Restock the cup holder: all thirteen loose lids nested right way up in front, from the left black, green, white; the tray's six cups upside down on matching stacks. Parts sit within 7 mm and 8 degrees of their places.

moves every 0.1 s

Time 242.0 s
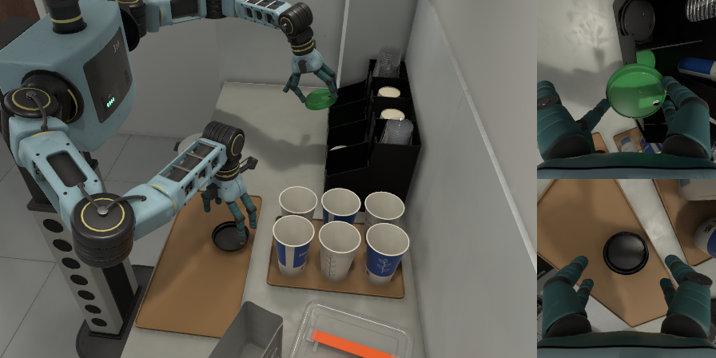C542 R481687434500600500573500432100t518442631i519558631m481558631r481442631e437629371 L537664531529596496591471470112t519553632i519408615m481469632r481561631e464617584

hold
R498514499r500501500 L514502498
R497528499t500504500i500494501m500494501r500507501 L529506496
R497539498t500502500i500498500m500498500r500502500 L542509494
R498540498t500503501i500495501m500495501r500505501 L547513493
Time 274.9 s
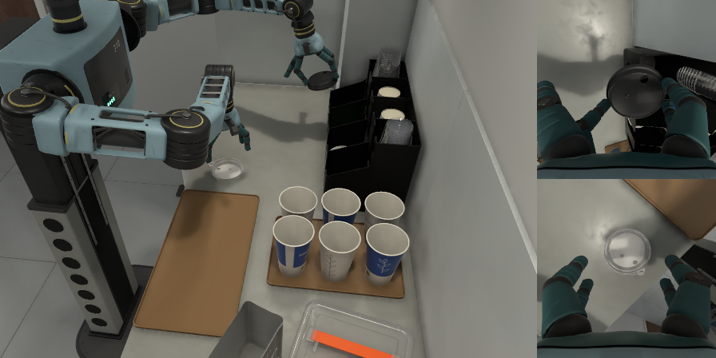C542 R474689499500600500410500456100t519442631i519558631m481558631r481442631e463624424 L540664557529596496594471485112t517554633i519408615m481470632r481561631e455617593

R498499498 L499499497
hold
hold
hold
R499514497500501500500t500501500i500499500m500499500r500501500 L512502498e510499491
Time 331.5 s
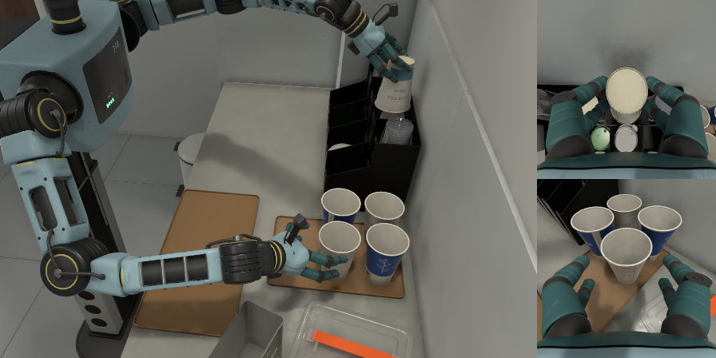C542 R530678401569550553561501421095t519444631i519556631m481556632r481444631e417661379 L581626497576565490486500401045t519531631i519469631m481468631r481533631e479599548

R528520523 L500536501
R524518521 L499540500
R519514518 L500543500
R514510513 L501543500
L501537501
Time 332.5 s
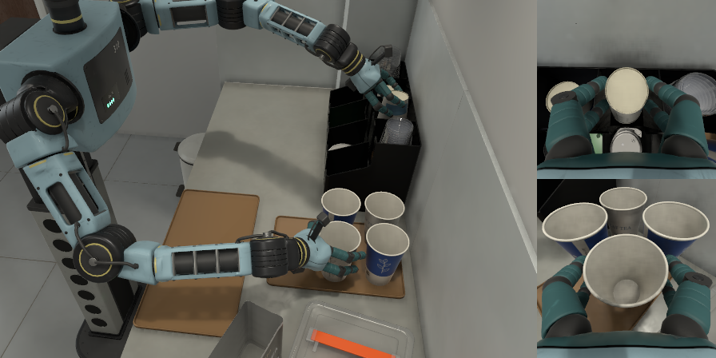C542 R541685409569550553561500421095t519444631i519556631m481556632r481444631e427661387 L583649497576565489487499401046t519531631i519469631m481468631r481533631e480609549

hold
Rt500505500i500496499m500497499r500505500 Lt500498500i500503500m500504500r500497500
Rt500512500i500489499m500489499r500512500 Lt500499500i500501500m500501500r500499500
Rt500512500i500489500r500512500 Lt500501500i500499500m500499500r500501500
Rt500512500i500488500m500488500r500512500 Lt500503500i500497500m500497500r500503500
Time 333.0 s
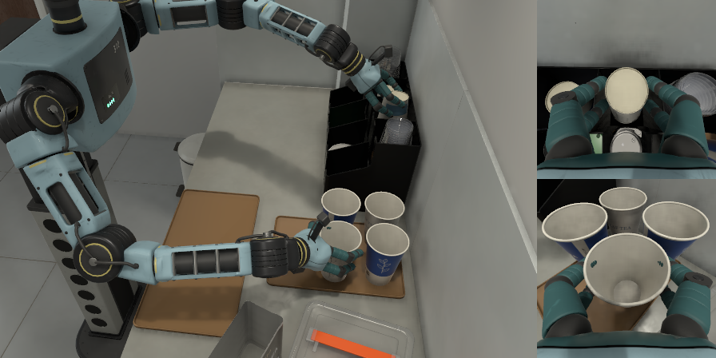C542 R541685409569550553561500420076t519455631i519547631m481547631r481454631e427661387 L583649497576565489487499401048t519532631i519468631m481466631r481534631e480609549

Rt500501500i500498500m500498500r500501500 Lt500505500i500495500m500495500r500505500
Rt500502501i500494501m500497501r500502501 Lt500512500i500488500m500489500r500511500
Lt500510500i500490500m500491500r500508500
Rt500505500i500492500m500495500r500505500
Ri500494500 Lm500494500
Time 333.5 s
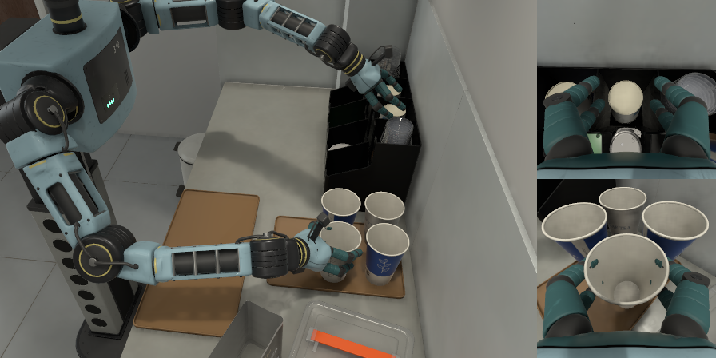C542 R541686409569550553561500420074t519455632i519545631m481543631r481457632e427661387 L583649496576565489487499401070t519544631i519457631m481460631r481543631e480609549

Lm500494500
Lm500493500
Lm500492499
hold
Lm500492499
L497498503m500491499
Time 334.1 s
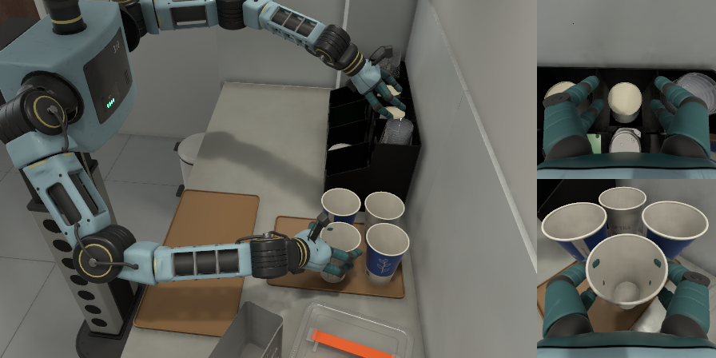C542 R541686409569550553561500420070t519457631i519544631m481542631r481459631e427661387 L583649496576565489487499401072t519544631i519456631m481459631r481544631e480609549

L492486503501500500500
L483473504m500491499
L464469507m500491499
R498498502 L444473509m500499500
R498491501 L432481506497499500500m500504501
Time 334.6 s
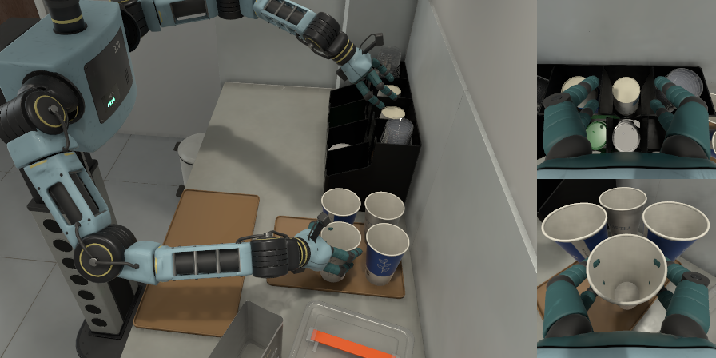C542 R541685410569550553561500421069t519458631i519543631m481542631r481459631e427661387 L574641498576564490487500401072t519544631i519456631m481450630r481544631e477604558

R499480501 L430486502491498501500m500505501
R499463500e505492495 L441491497477493505500e483499539
R499447500e508488492 L455494494462489510500e483507534
R499433502e510484490 L466497490451485515500
R498426506501501501500e514481490 L471498488446484519500m500501500
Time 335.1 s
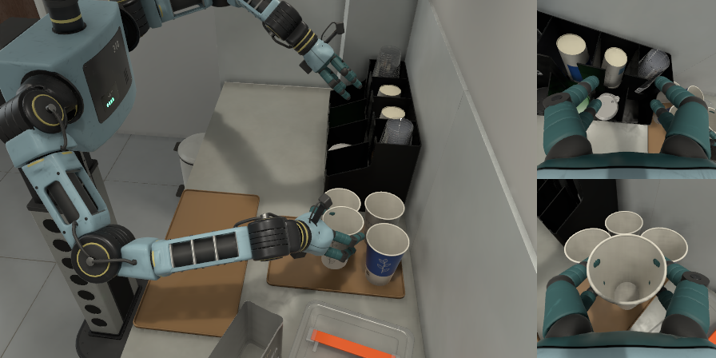C542 R541670410569550552561500420069t519458631i519543631m481541631r481459631e428658384 L552637496573564475498466406072t519544631i519456631m481455631r481544631e470604574

R497429512510509508500 L473498486445484522500
R495436519522519518500 L474498484445484526500
R493444527533528526500 L475499483447485529500
R492452533539533530500 L475499483449486532500
R491461540542536532500e519502522 L477499484453488533500
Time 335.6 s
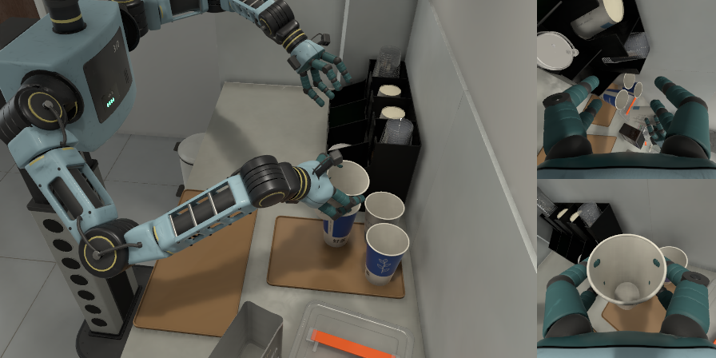C542 R540645417570552550534537414068t519458631i519543631m481541631r481459631e434653383 L542637489560558445537418456072t519544631i519456631m481456631r481544631e465612583

R490471545543538532500e519506529 L480499486459491532500
R489480550544539532500e517511536 L485499490471494523500
R489488553544539531500e515514542
R488494556545539530500e513515548 L495499498493499506500
R487496557544539529500e511515553
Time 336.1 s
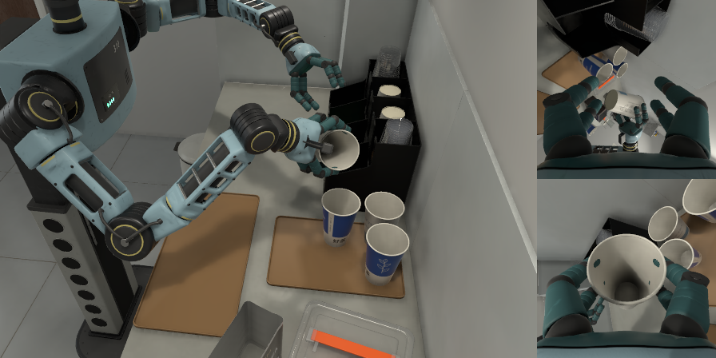C542 R536638437571554544468581452068t519458631i519543631m481541631r481459631e440657397 L537637485550550429563423491072t519544631i519456631m481456631r481544631e463617585

R488496552540536526500e509512550
R489497545535531522500e507506536
R493497530524521515500e505501520
Re503499508
R497499505
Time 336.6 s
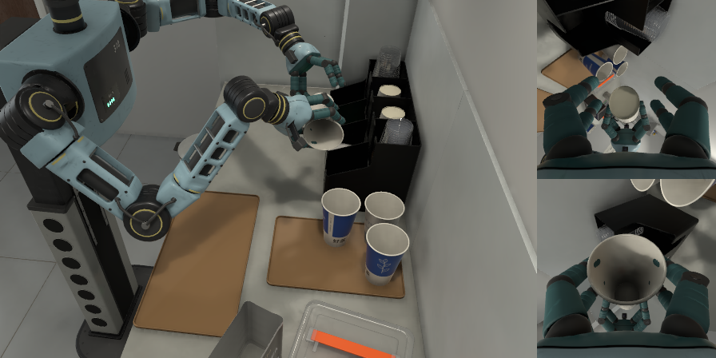C542 R533637453573556540438578505068t519458631i519543631m481541631r481460631e443660411 L537636485549550428564424491072t519544631i519456631m481456631r481544631e463617585

hold
hold
hold
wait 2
R499499498 L498499498
R499500497 L498499497
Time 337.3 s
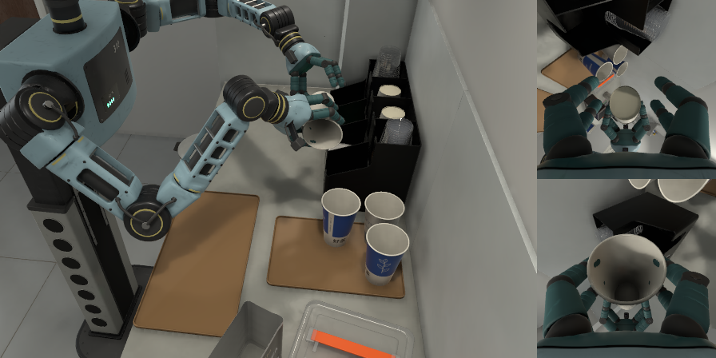C542 R533637454572556540436577508068t519458631i519543631m481541631r481460631e443660411 L536636485549550428564424491072t519544631i519456631m481456631r481544631e463617585

hold
hold
hold
hold
L494498489502497499500
L490497480503494499500e509493490
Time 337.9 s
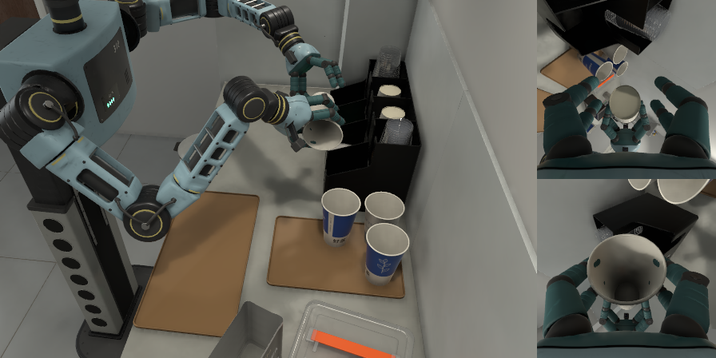C542 R533637453572556541436577508068t519458631i519543631m481541631r481460631e443660411 L536636484549550429564424491072t519544631i519456631m481456631r481544631e464616584

L489496474503494499500
L491497474
R498499499 L494498476501498499500
L496500480
L497500486
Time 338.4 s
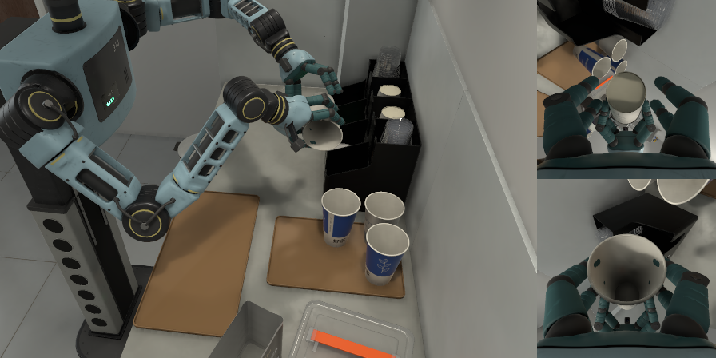C542 R533637453572556540436577508068t519458631i519543631m481541631r481460631e442660411 L534636475554551433564423492072t519544631i519456631m481456631r481544631e468615579

L498500492
hold
hold
hold
Lt500494500i500506500m500506500r500494500
Lt500488500i500512500m500512500r500488500
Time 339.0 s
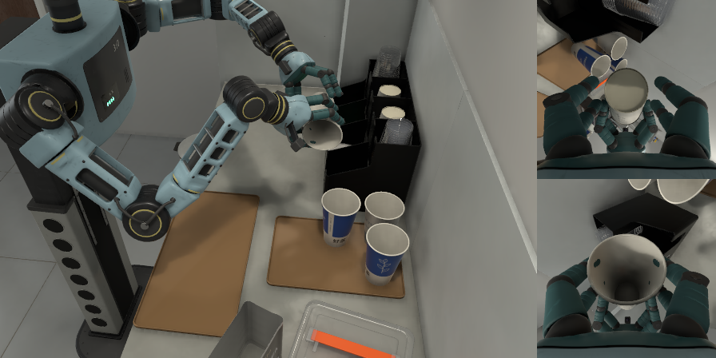C542 R533637453572556541436577508068t519458631i519543631m481541631r481460631e442660411 L533636473554551433563423492070t519543631i519457631m481457631r481543631e469615577

Lt500488500i500512500m500512500r500488500
Lt500489500i500512500m500512500r500488500
Lt500498500i500504500m500504500r500496500
Rt500505500i500494500m500496500r500504500 Lt500499499i500503499m500505499r500496499
hold
Rm500496500r500504500 Lm500504499
Lt500499500
Ri500495500 Li500501500
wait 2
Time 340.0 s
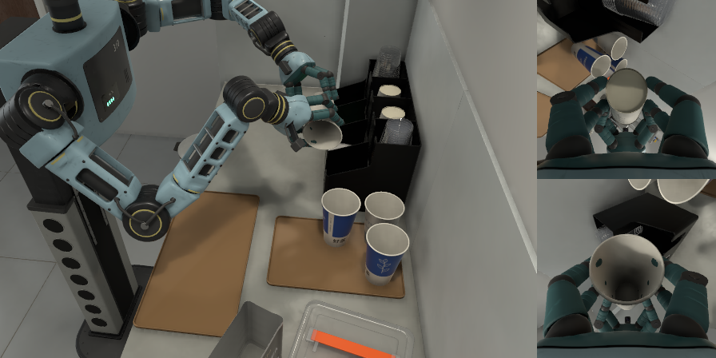C542 R533637453572556541436577508064t519460631i519541631m481539631r481461631e442660411 L533636473554551433563423492047t519532631i519469631m481467631r481533631e469615577

Rt500501500i500498500m500499500r500501500
Rt500499500i500501500m500501500r500499500 Li500502500
Rt500498500i500503500m500503500r500497500
Rt500496500i500505500m500505500r500495500
Rt500490500i500510500m500511500r500489500
Rt500486500i500513500m500515500r500485500
hold
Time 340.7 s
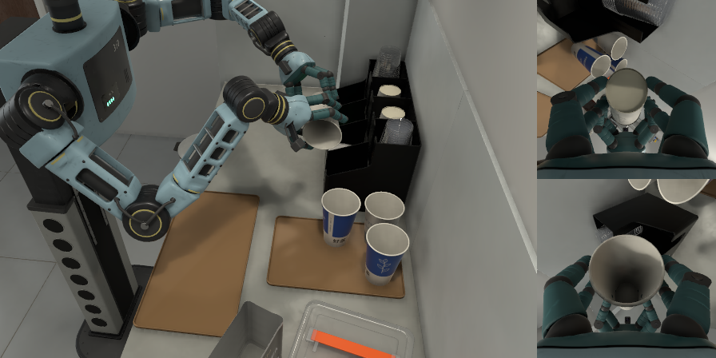C542 R533637453572556541436577508084t519450631i519550631m481549631r481451632e442660411 L533636473554551433563423492047t519532631i519469631m481467631r481533631e469615577

hold
hold
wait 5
R491494496
R478484488501500500500
R466478480498498498500 L499496504506501496500
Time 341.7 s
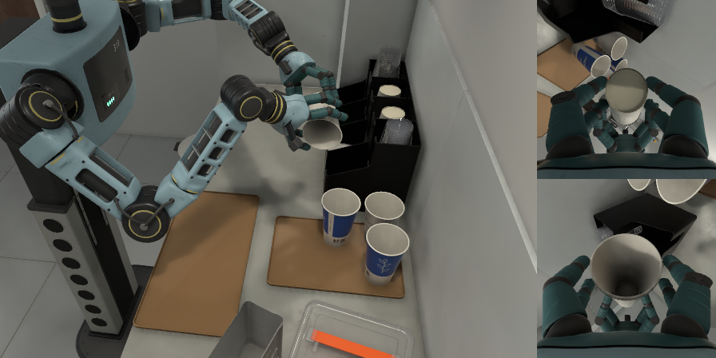C542 R531635452572556541436577508095t519444631i519556631m481556631r481445631e442660410 L534636473554551433563423492047t519532631i519469631m481467631r481533631e469615577

R460478473493495495500 L501491512517504488500
R466493470482487489500 L504485522530508479500
R480517470469477482500e473508460 L507481529540512474500
R494538472458469476500e465508455 L509479533547515473500e498469500
R503550474452465472500e460505454 L510478535550517474500e498467498
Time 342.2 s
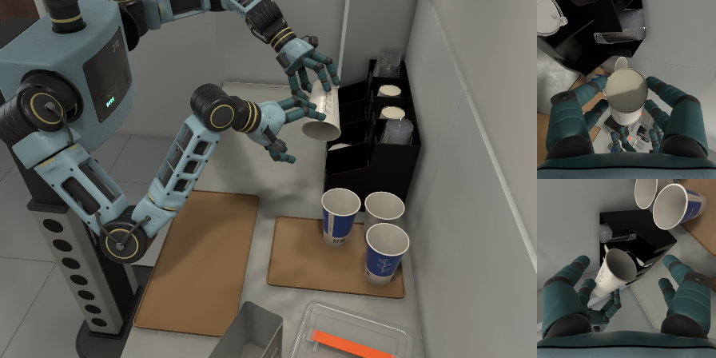C542 R520634443574555540448584481095t519444631i519556631m481556631r481444631e433663397 L535632480561558446543418461047t519532631i519469631m481466631r481533631e468608578

R506555475450464470500e459499455 L512479534553519476500e499467494
R506557475449463470500e460494458 L513480532554520479500
R506558474449464470500 L519481529552519483500
R507558474448464469500 L528482526548518486500
R507555475451467471500 L542486521539514490500
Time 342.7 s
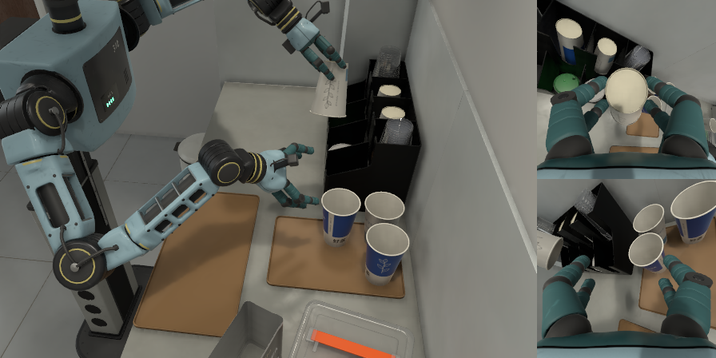C542 R524658432576552540513548413095t519444631i519556631m481556631r481444631e418660380 L543623494570567476501465406047t519532631i519469631m481466631r481533631e469596575

R506549478456471474500 L557491513528510492500
R504537483467478481500 L568495506518507494500
R502522490480487489500 L574499500513505494500
L570500498510504494500
R499502499497498498500 L561501497508503495500
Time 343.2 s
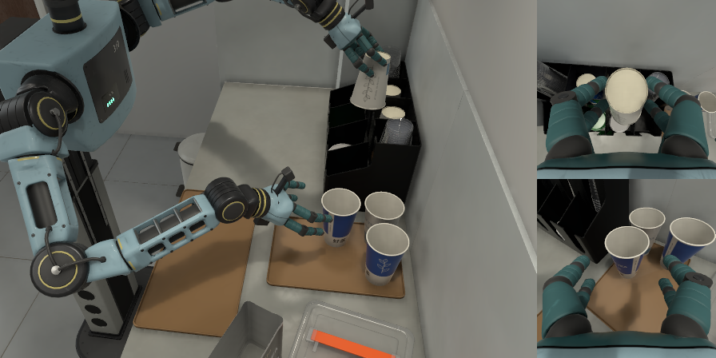C542 R526672425577550540545501411095t519444631i519556631m481556631r481444631e414656373 L570622497573567488488495401047t519532631i519469631m481466631r481533631e476595558

L544500498505502495500
L525500499
L511499500501500497500
hold
hold
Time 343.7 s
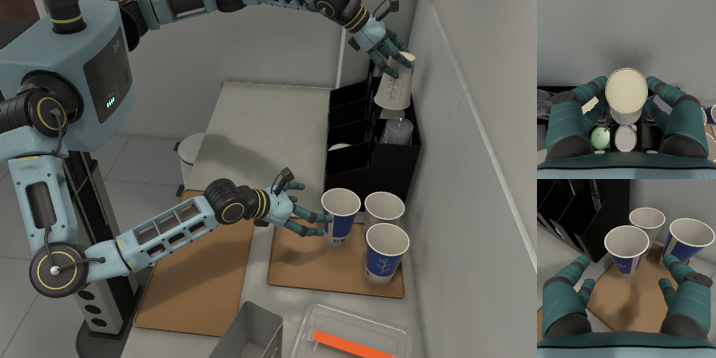C542 R526672425577550540546500411095t519444631i519556631m481556631r481444631e413656373 L581622496575565489486500401047t519532631i519469631m481466631r481533631e478597548

hold
hold
hold
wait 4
R499499501 L498500502
R499499502
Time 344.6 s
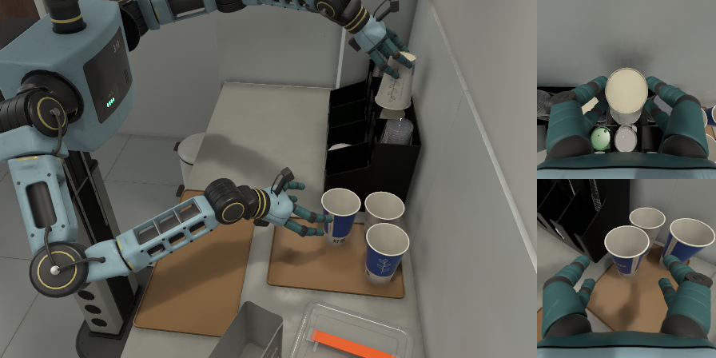C542 R526672425577550540546501411095t519444631i519556631m481556631r481444631e413656373 L582622496576564490487500401047t519532631i519469631m481466631r481533631e478597548

hold
hold
hold
hold
R510506507 L499503501
R522513512 L500508501500500501500
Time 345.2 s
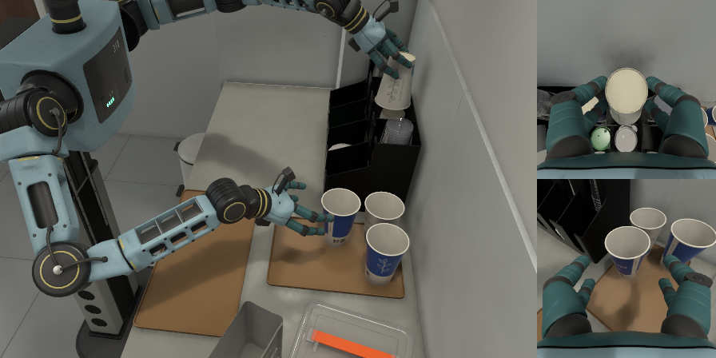C542 R526673426577550540546501411095t519444631i519556631m481556631r481444631e414656374 L581622497576564490487500401047t519532631i519469631m481466631r481533631e478597548

R531519517 L500518501
R533521518499500499500 L500527501
R532521518 L499534501
R529519517 L499538501
R523516515 L500542501
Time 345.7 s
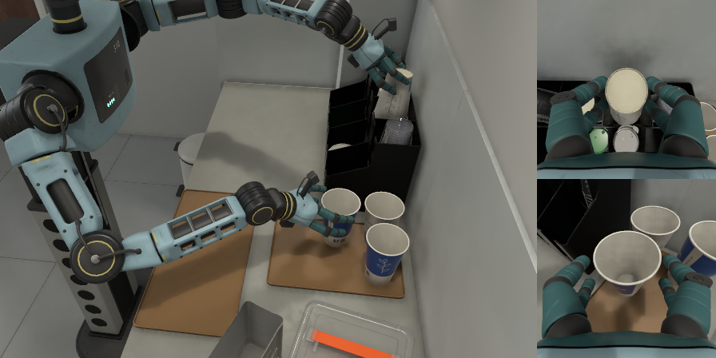C542 R541682433577550540546500411095t519444631i519556631m481556631r481444631e425659383 L582634497575565490487500401047t519532631i519469631m481466631r481533631e479601549

R518512512 L500544501
R511507507 L500540500
L500533500
L499521500
hold
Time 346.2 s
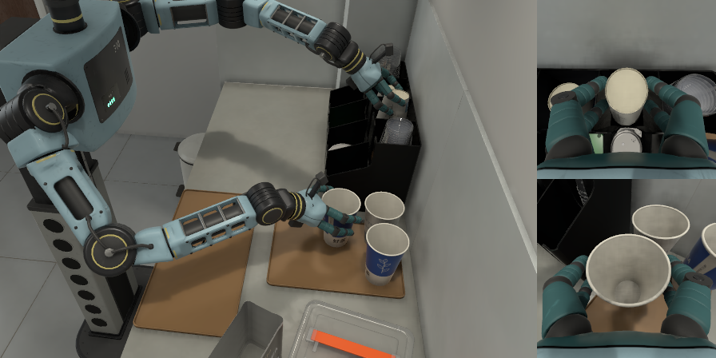C542 R545684435577550540546500411095t519444631i519556631m481556631r481444631e429660388 L583648497575565490486500401047t519532631i519469631m481466631r481533631e480608549

hold
hold
R499500501
hold
Rt500511500i500489500m500489500r500511500 Li500501500m500502500r500498500
Lt500499500i500501500m500501500r500499500
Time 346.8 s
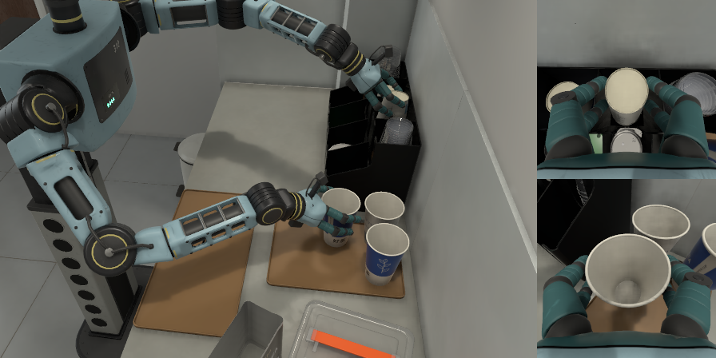C542 R545684435577550540546500411084t519450631i519551631m481551631r481449632e429660388 L583649497575565490486500401048t519532631i519468631m481466631r481534631e480608549

Rt500511500i500489500m500489500r500511500 Lt500502500i500498500m500498500r500502500
Rt500498500i500502500m500489500r500510500 Lt500505500i500496500m500496500r500504500
Rt500501500i500497500m500499500r500501500 Lt500512500i500488500m500489500r500511500
Rt500504500i500494500m500499500r500501500
Rm500501500r500499500 Lt500506500m500494500r500506500
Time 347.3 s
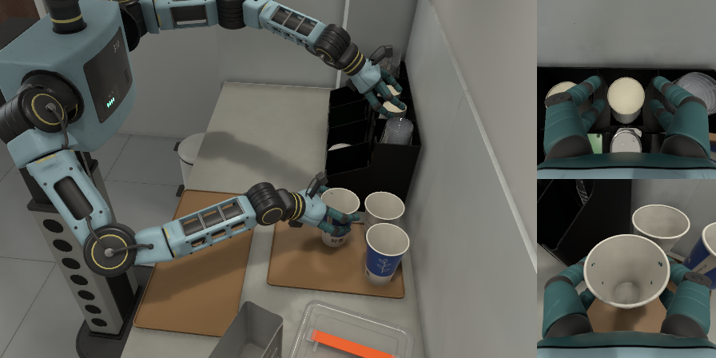C542 R545684435577550540546500411076t519454631i519547631m481544631r481456632e429660388 L583649496575565489486500401069t519543631i519458631m481460631r481543631e480608549

Rt500505500i500494500m500497500r500503500 Lm500494500
Lm500494500
Lm500494500
Lm500493500
Lm500492499
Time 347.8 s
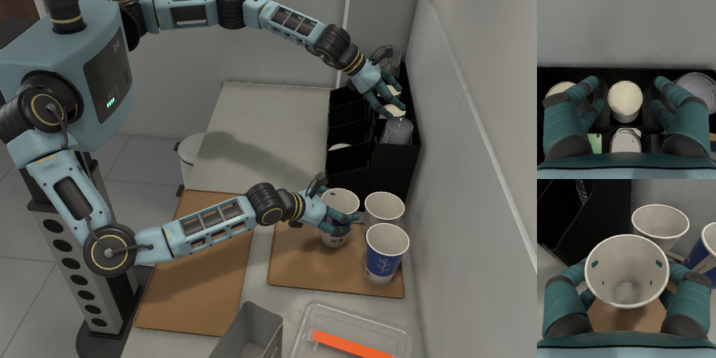C542 R545684435577550540546500411074t519456631i519546631m481543631r481458632e429660388 L583649496575565489486500401072t519544631i519456631m481459631r481544631e480608548

hold
Lm500491499
L494492503
L487478504500500499500m500491499
L472470506m500491499
L451470508m500495500e488479541
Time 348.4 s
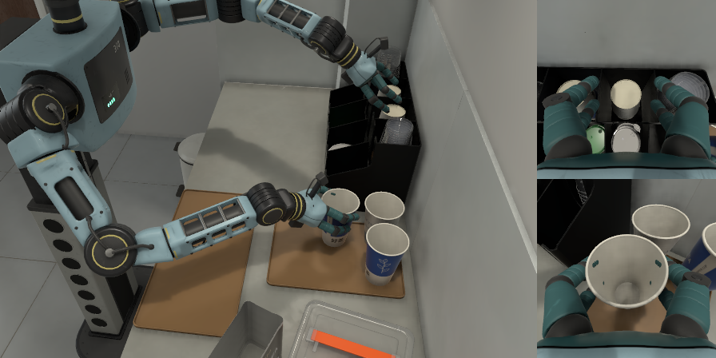C542 R545684435577550540546500411072t519456631i519545631m481543631r481458632e429660388 L580644497576564490487500401072t519544631i519456631m481452630r481544631e479606553

R498494501 L436478507499499500500m500502500e484481546
R498486500 L429484504495498501500m500505501e481485546
R499472500 L436490499484495504500
R500456500 L449493495468491508500
R499442501 L462496491455487513500
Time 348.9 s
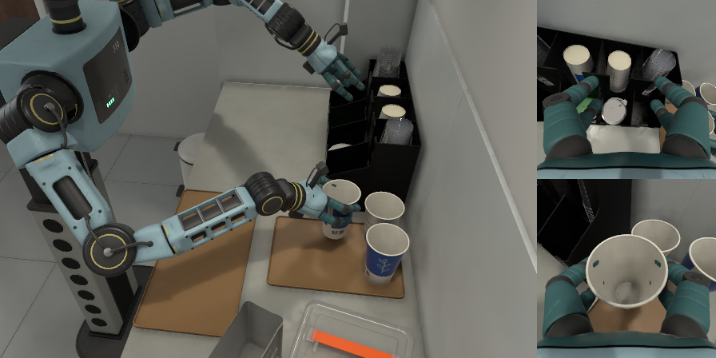C542 R544675435577550539546500411071t519457631i519544631m481543631r481458632e430659387 L554637497575564481493478403072t519544631i519456631m481455631r481544631e472601571

R498431503e515483496 L470498489447484517500m500501500
R495433506506504504500 L473498486445483521500
R492443509517511510500 L474498484445484524500
R490457512530519517500t500505500i500494500m500495500r500504500 L475499483446485528500
R489468514539525522500 L475499483448486531500e489518516
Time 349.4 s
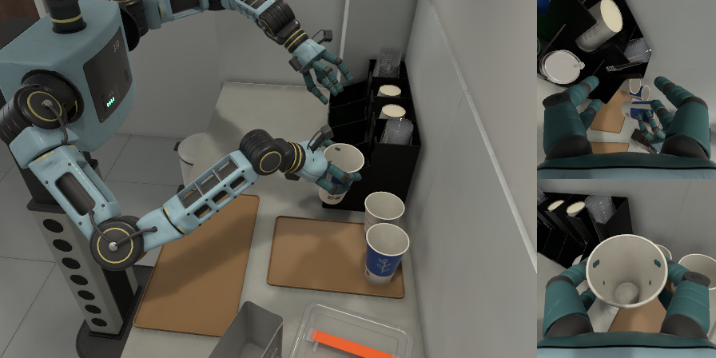C542 R542652438577551540532523408070t519458631i519544631m481542631r481459632e435654387 L544637490563559450529422445072t519544631i519456631m481456631r481544631e467609581

R489475515544529526500 L476498483451488533500
R488478517546531527500 L478498484456489533500
R487480518547532528500 L483498488466492527500
R486481519547533528500e509513538 L489499492479496517500
R486482518546533528500e508512541
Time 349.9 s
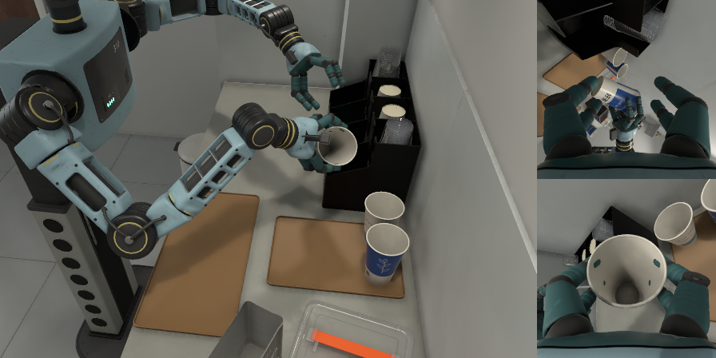C542 R538644445574553541483574435068t519458631i519543631m481541631r481460632e439659398 L537636485551550430562422489072t519544631i519456631m481456631r481544631e463615585

R486481519546534528500e508510544
R486482518544533527500e508504535
R487484517540530525500e508500524 L498499499500500500500
R490488512530523519500e507497511
R493492507518514512500e505497504
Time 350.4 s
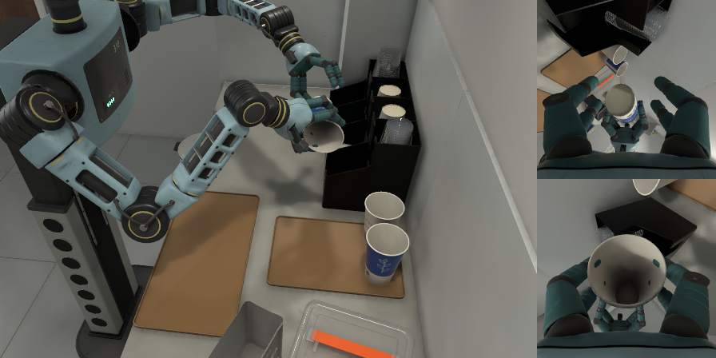C542 R533638452573555541438579503067t519459631i519542631m481541631r481460632e442661411 L537637485549550429564424491072t519544631i519456631m481456631r481544631e463615585

hold
L499499499
hold
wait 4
R499500498 L498499498
hold
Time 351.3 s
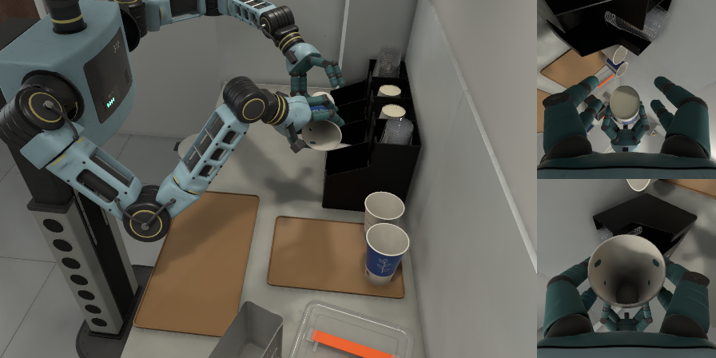C542 R533637453572556541436576508067t519459631i519542631m481540631r481460632e442660411 L537637485549550429564424491072t519544631i519456631m481456631r481544631e463615585

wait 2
R498499499
hold
L499500499
L497499494500499500500
L493499484501498500500
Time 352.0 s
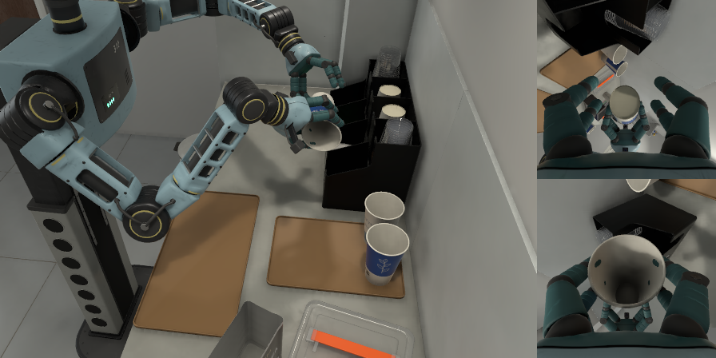C542 R533637452572556541436576508066t519459631i519542631m481540631r481461632e442661411 L536637484550550429564424491072t519544631i519456631m481456631r481544631e463615585

L490498477501497500500
L490499474
L493499475
L494499477
L496499482
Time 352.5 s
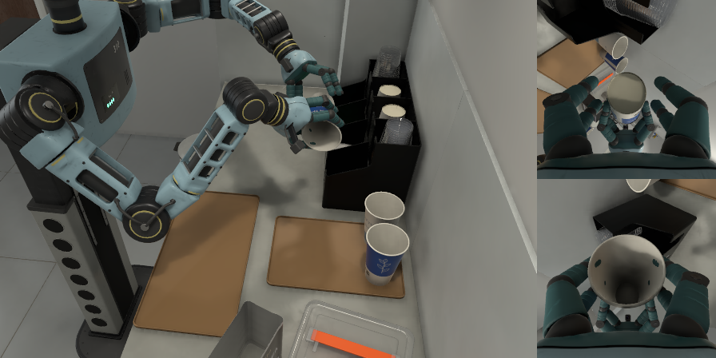C542 R533637452572556541436576508066t519459631i519542631m481540631r481461632e442661411 L534636474551550430564424492072t519544631i519456631m481456631r481544631e467615580

hold
hold
hold
hold
Lt500493500i500506500m500506500r500494500
Lt500487500i500512500m500512500r500488500
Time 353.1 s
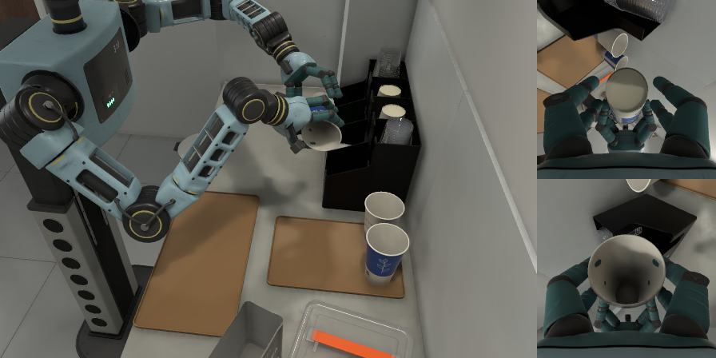C542 R533637452572556541436576508066t519459631i519542631m481540631r481461632e442661411 L533636473551550430564424492069t519542631i519457631m481457631r481543631e469615578

Lt500488500i500512500m500512500r500488500
Lt500490500i500512500m500512500r500488500
Lt500495500i500505500m500505500r500495500
Lt500501500i500501500m500500499r500501500
Lt500497499i500505499m500506499r500495499
Lr500494499
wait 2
Rt500501500i500499500m500499500r500501500
Rt500499500i500501500m500501500r500499500
Rt500497500i500503500m500503500r500497500
Rt500495500i500505500m500505500r500495500
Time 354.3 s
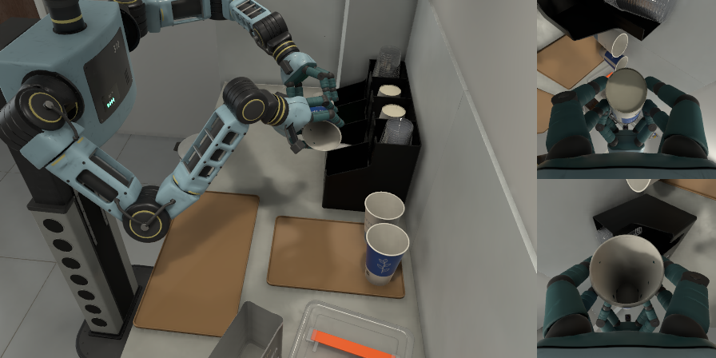C542 R533637452572556541436576508066t519459631i519542631m481540631r481461632e442661411 L534636473551550430564424492044t519530631i519469631m481468631r481532631e469615578

Rt500490500i500510500m500510500r500489500
Rt500487500i500513500m500514500r500485500
Ri500510500
Rr500493499
hold
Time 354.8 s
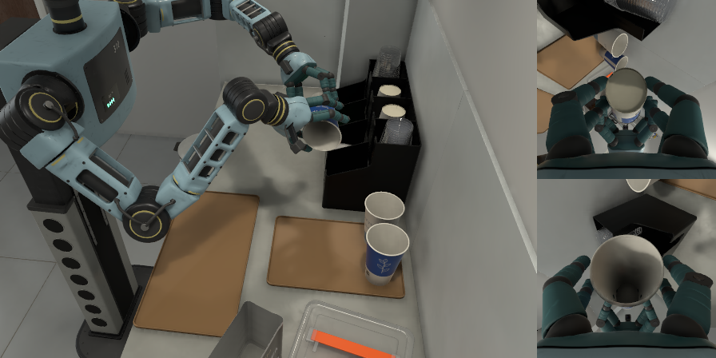C542 R533637452572556541436576508094t519445631i519555631m481555632r481445632e442661411 L534636473551550430564424492044t519530630i519469631m481468631r481532631e469615578

hold
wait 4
R492494496
R481485490501500499500
R470478481499499498500 L500497508506501495500e499492502
R462474472497498497500 L503491523516504487500
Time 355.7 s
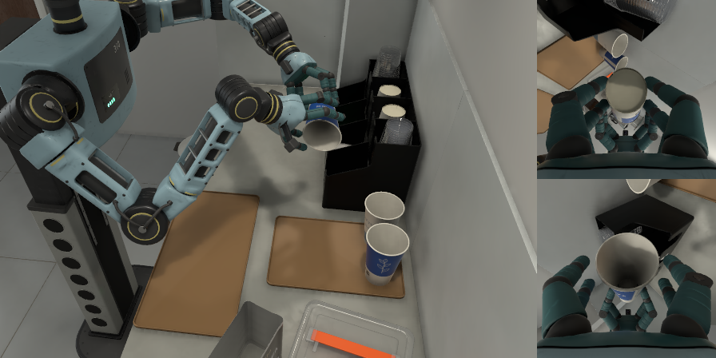C542 R528634450573555541437577509095t519444631i519556631m481556631r481444631e441661409 L534636473552551431563423491044t519530630i519469631m481468631r481532631e468615578

R470485464489492493500 L506485541527507479500
R489507458476482486500e480502463 L509480556538511474500
R509528454465474479500e474502458 L512477566545514472500
R522541450459470475500e471500457 L514476571551516472500
R527547449457468474500e472497459 L515476572553518474500
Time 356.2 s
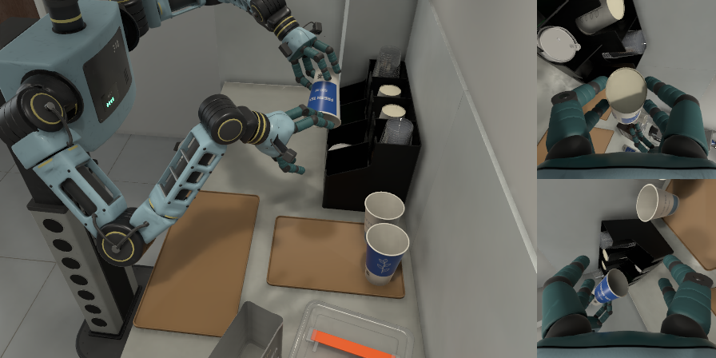C542 R525637434574554541456584468096t519444631i519556631m481556631r481444631e433662394 L538629495562561450531423445044t519530630i519469631m481468631r481532631e462606586

R528549448456468474500e476494464 L516475571555519477500
R528550448456469473500 L521477566553519481500
R528550448456469473500 L531480557550517485500
R529550448455470473500 L545486542541514489500
R529550448455470473500 L560491526530510492500
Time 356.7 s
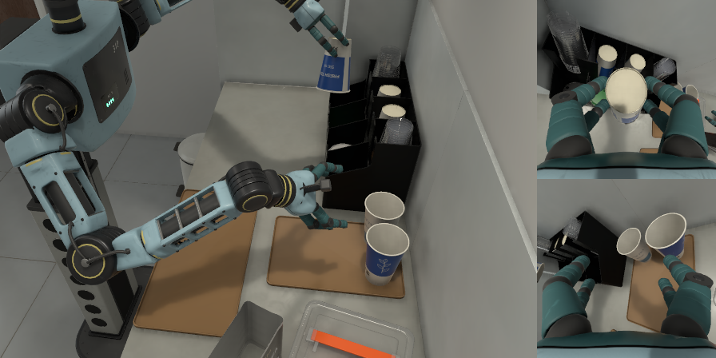C542 R537657414575552542510553416096t519444631i519556631m481556631r481444631e426658382 L549621520571568479496474403044t519530630i519469631m481468631r481532631e460600587

R527547451458473475500 L571495512520507493500
R523541458463477478500 L576499502514505494500e536495449
R516530469473483484500 L572500497511503494500e534497444
R509517482484490490500 L562501496509502494500e529499444
R503507492492496495500 L545500497506501495500
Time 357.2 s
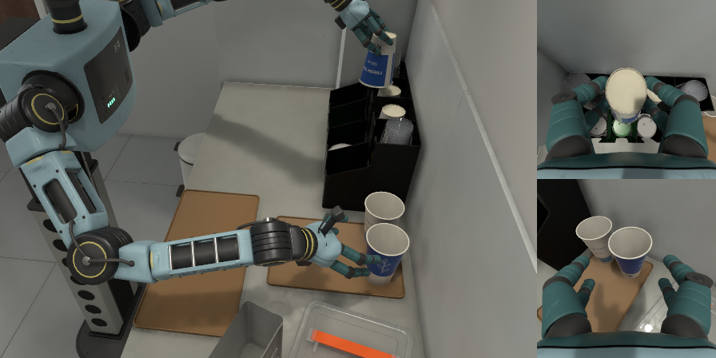C542 R546672398576550541545504411096t519444631i519556631m481556631r481444631e428655380 L578621523573567488487496401044t519530630i519469631m481468631r481532631e473598569

L525499499504501496500
hold
L502499500
hold
hold
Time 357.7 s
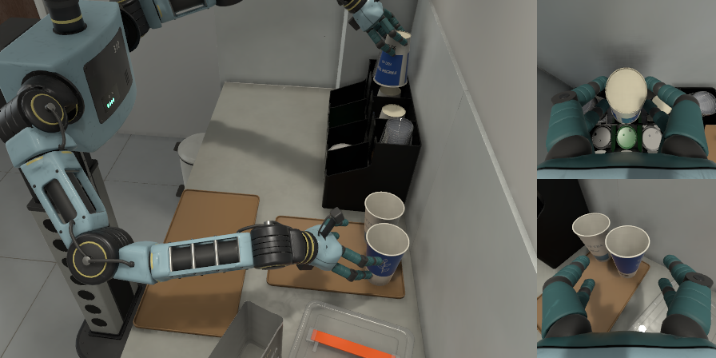C542 R547672397577550540546500411096t519444631i519556631m481556631r481444631e428655380 L585621522575565489486500401044t519530630i519469631m481468631r481532631e475599562

hold
hold
hold
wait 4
R499499502 L498499502
hold
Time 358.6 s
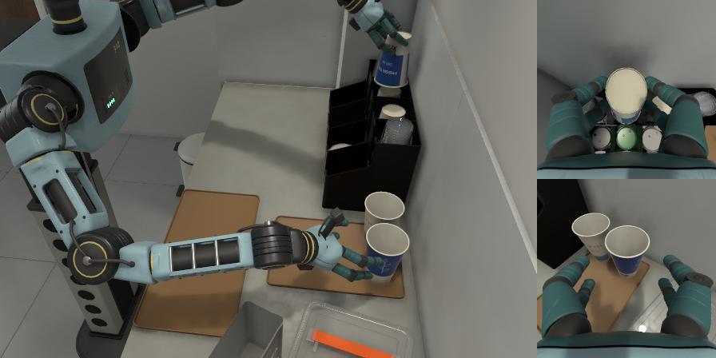C542 R547672397577550540546500411096t519444631i519556631m481556631r481444631e428655380 L585621522576565489486500401044t519530630i519469631m481468631r481532631e475599562

hold
hold
hold
R510507505 L499504500
R521514510 L499510500499499500500
